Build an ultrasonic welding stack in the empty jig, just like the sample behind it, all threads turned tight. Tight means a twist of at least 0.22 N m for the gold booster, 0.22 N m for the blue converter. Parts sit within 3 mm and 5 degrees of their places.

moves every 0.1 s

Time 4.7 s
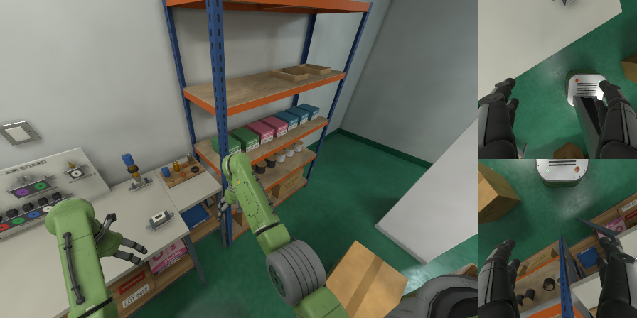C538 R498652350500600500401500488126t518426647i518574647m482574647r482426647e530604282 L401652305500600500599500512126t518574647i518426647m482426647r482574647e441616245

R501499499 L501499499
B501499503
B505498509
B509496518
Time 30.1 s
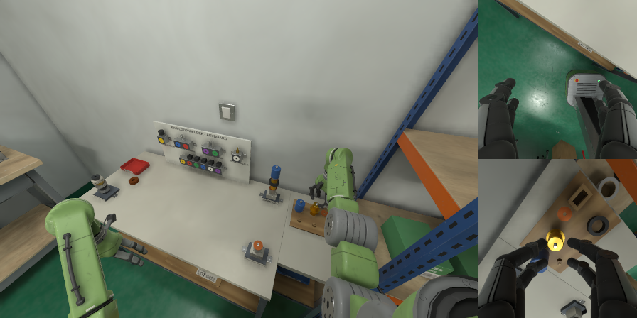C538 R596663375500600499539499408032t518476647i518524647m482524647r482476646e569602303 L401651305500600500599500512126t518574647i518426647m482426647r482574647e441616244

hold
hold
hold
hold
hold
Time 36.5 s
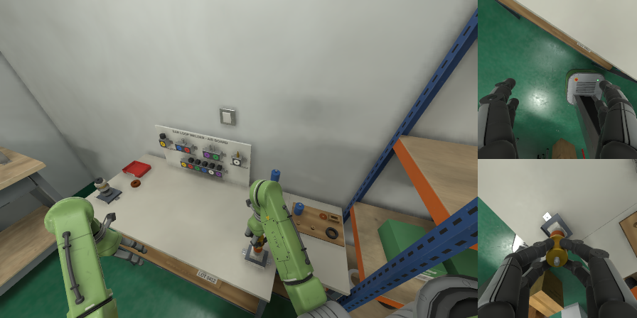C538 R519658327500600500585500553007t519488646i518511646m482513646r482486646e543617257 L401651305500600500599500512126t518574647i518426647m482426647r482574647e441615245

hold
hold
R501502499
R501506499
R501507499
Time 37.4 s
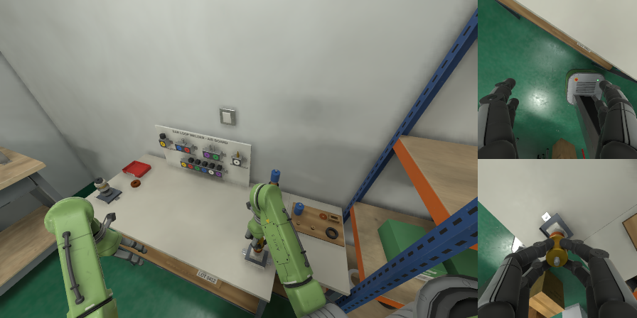C538 R520661327500600500586500551007t519488646i518511646m482513646r482486646e544620256 L401651305500600500599500512126t518574647i518426647m482426647r482574647e441615245

R501500499500544500500
R500499499500553500500
R500500499500555500500e499503502
R500500499500555500500
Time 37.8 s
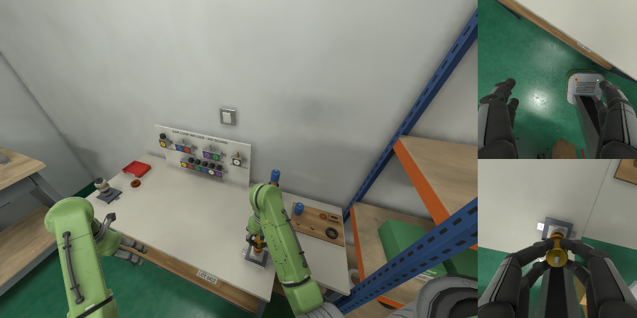C538 R520662327500600500598500480007t519488646i518511646m482513646r482486646e543623257 L401651305500600500599500512126t518574647i518426647m482426647r482574647e441615245

R501500498500555500500e500501500
R501499499500554500500e500499499
R501500499500554500500e500499500
R501500499500555500500e500500500
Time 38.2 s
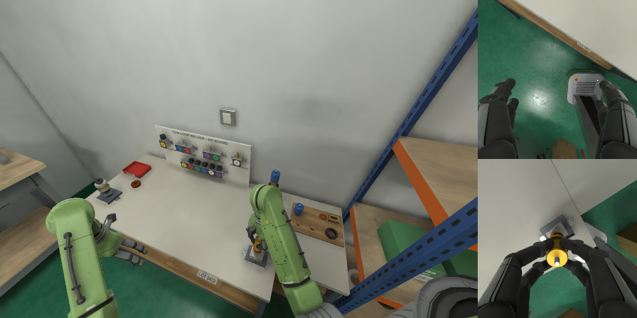C538 R520663327500600500552500415007t519488646i518511646m482513646r482486646e543624257 L401652305500600500599500512126t518574647i518426647m482426647r482574647e441616245

R501499499500556500500e500500500
R500500499500555500500e500500500
R500500499500555500500e500499500
R501499499500555500500e500500500
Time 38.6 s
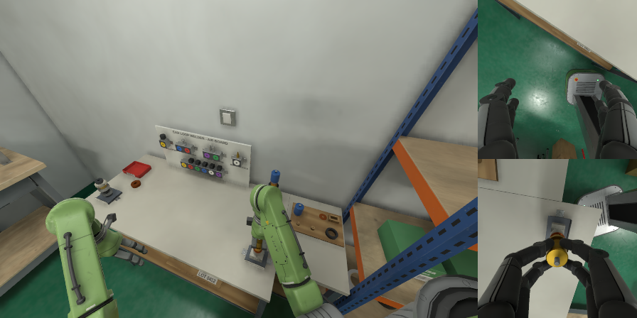C538 R520663327500600500472500404007t519488646i518511646m482513646r482486646e543624257 L401652305500600500599500512126t518574647i518426647m482426647r482574647e441616245

R501499499500555500500e500501500
R501500499500555500500e500500500
R501500499500555500500e500499500
R501499499499555500500e500499501
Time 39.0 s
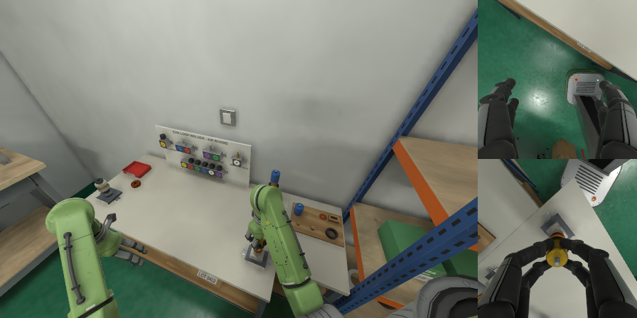C538 R520663327500600501410500456007t519488646i518511646m482513646r482487646e544624257 L401652305500600500599500512126t518574647i518426647m482426647r482574647e441616245

R501500499499555500500e500500501
R501500499500555500500e500500500
R500499499500555500500e500500499
R500500499500555500500e500501500
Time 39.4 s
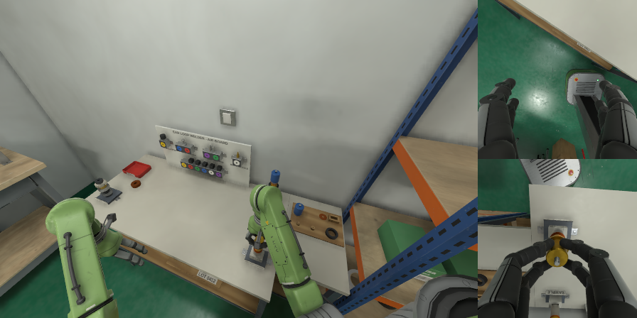C538 R520663327500600500407500537007t519488646i518511646m482513646r482487646e543624257 L401652305500600500599500512126t518574647i518426647m482426647r482574647e441616245

R501500499500555500500e500500500
R501499499500555500500e500500500
R501500499500555500500e500500500
R501500499500555500500e500500500
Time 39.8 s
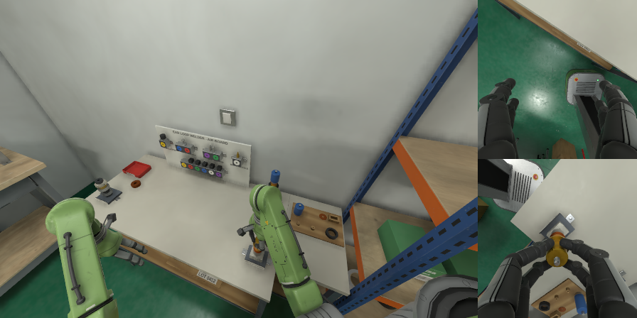C538 R520663327500600500465500594007t519488646i518511646m482513646r482487646e543624257 L401652305500600500599500512126t518574647i518426647m482426647r482574647e441616245

R501500498500555500500
R500500498500555500500e499507502
R500500499500551500500
R501500499500532500500
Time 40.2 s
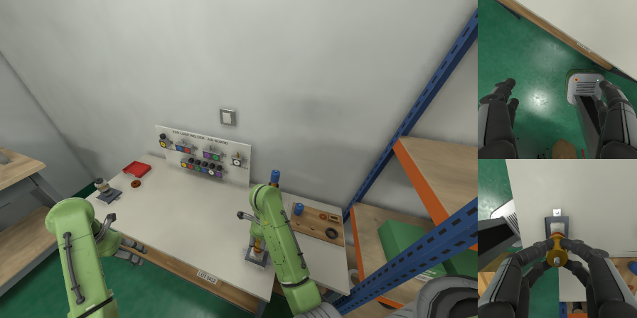C538 R520662327500600500544500590007t519488646i518511646m482513646r482487646e543626258 L401651305500600500599500512126t518574647i518426647m482426647r482574647e441616245

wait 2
R500499499500500500500
hold
R501500499t500507497i500489495m500489495r500511495
Rt500502499i500496499m500496499r500504499
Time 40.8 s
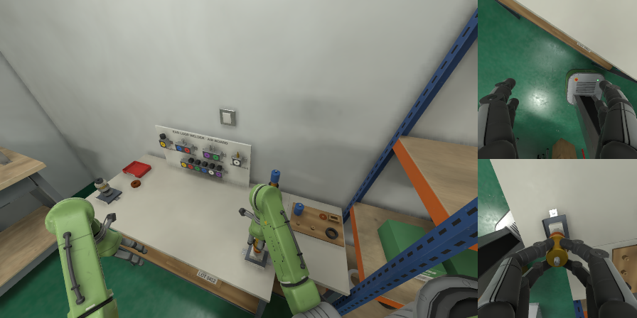C538 R520662327500600500553500585008t519488646i518512646m482513646r482486646e543627258 L401651305500600500599500512126t518574647i518426647m482426647r482574647e441616245

Rt500499500i500501500m500501500r500499500
Rt500499500i500501500m500501500r500499500
Rt500498500i500502500m500502500r500498500
Rt500498500i500502500m500502500r500498500
Rt499494500i500507500m500506500r500494500
Rt499492500i500508500m500507500r500494500
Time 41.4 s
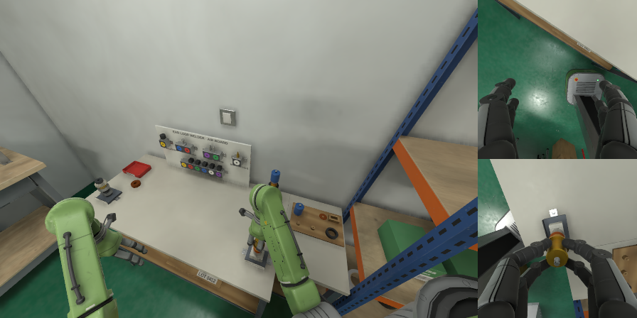C538 R520663327501600500553500585018t519483646i518517646m482518646r482482646e543626258 L401651305500600500599500512126t518574647i518426647m482426647r482574647e441616245

Ri500508500m500505500
Rt500497500m500502500r500498500
R500499499500496500500i500501500
R500499499500477500500t500501501
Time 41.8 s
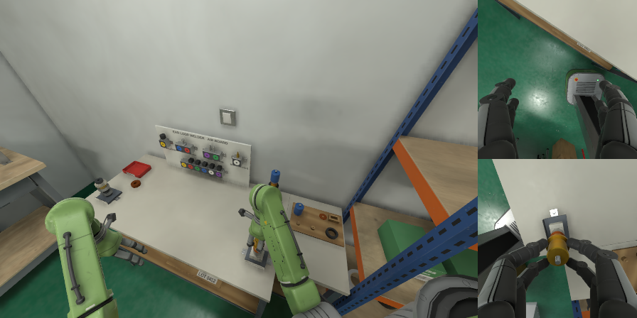C538 R520663327501600500547500588028t518478646i518522646m482521646r482478647e543626258 L401651305500600500599500512126t518574647i518426647m482426647r482574647e441616245

R500500499500456500500
R501499499500447501500e502489496 Le500501500
R501499499500446501500
R500499500501446500500
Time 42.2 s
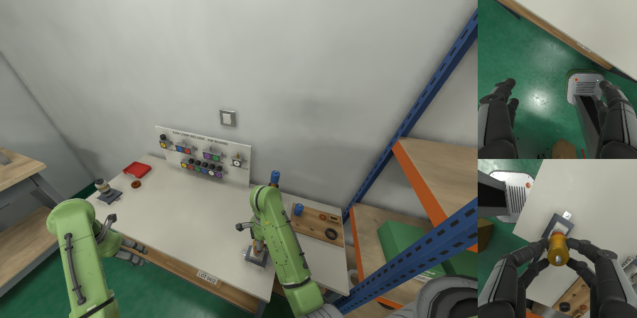C538 R520664327500600500470500595027t518479647i518522646m482521646r482478647e543623257 L401653305500600500599500512126t518574647i518426647m482426647r482574647e441617245

R500500499501445500500
R501499499500445500500e500499500
R501499499500445500500
R500499500500445500500e500500501
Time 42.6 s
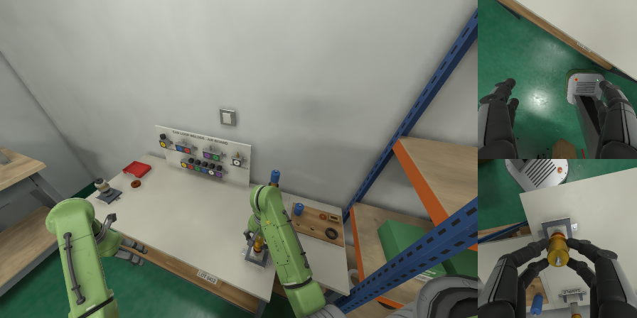C538 R520663327500600501409500541027t518479647i518522646m482521646r482478647e544621256 L401652305500600500599500512126t518574647i518426647m482426647r482574647e441616245

R500500499500445500500e499501502
R500500499500446500500e500501501
R501499499500445500500e500499501
R501499499500445500500e500500501
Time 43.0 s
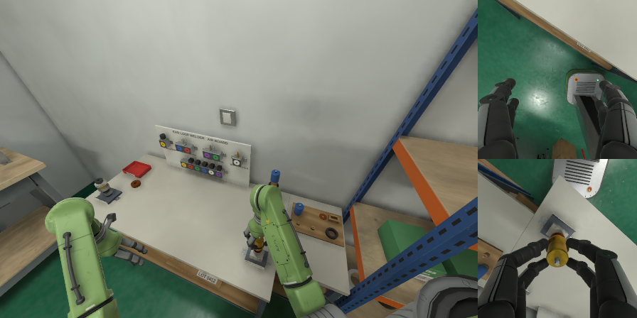C538 R520662327500600500408500460027t518479647i518522646m482521646r482478647e544621256 L401651305500600500599500512126t518574647i518426647m482426647r482574647e441616245

R501499499500445500500e500501501
R501499499500445500500e500500501
R500499499500445500500e500500501
R500500499500445500500
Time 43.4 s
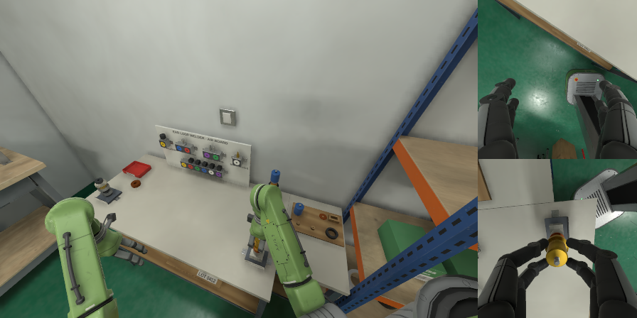C538 R520662327500600500468499405027t518479647i518522646m482521646r482478647e544621257 L401651305500600500599500512126t518574647i518426647m482426647r482574647e441616245

R500500499500445500500e500498500
R501499499501445500500e500501501
R501499499501445500500e500502501
R501499499500445500500e500501501
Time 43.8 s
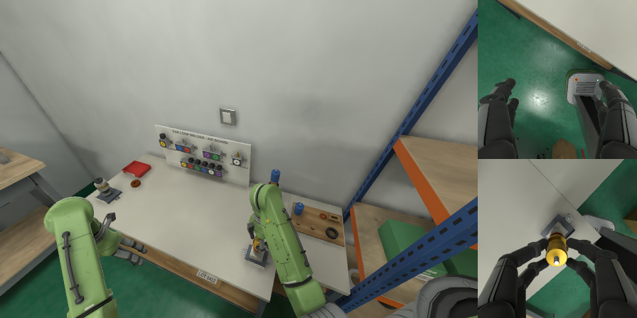C538 R520661327500600500548500412027t518479647i518522646m482521646r482478647e544620257 L401651305500600500599500512126t518574647i518426647m482426647r482574647e441615245

R500500499500445500500e499502502 Le500499500
R500500499500445500500e500500501
R500499499500445500500t500503500i500498500m500498500r500503500e500498500
R500499499500445500500t500506500i500496500m500495500r500505500e500498500
